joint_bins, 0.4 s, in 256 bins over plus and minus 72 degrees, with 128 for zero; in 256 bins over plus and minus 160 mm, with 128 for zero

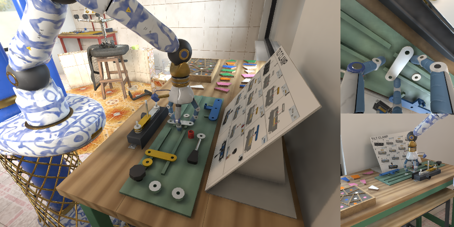R joints 3 42 31 96 -28 49 -55, 526 166 873, 1 0 -100, -9 100 0, 63, tips 0 -38 147, 36 21 147, -34 20 147. Torso joints 521. Base. Camera 703 -356 1246, -34 79 -52, 93 36 -6

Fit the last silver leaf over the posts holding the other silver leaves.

128 128 128 128 128 128 128 97 128 134 128 128 128 128 127 129 128 128 128 128 128
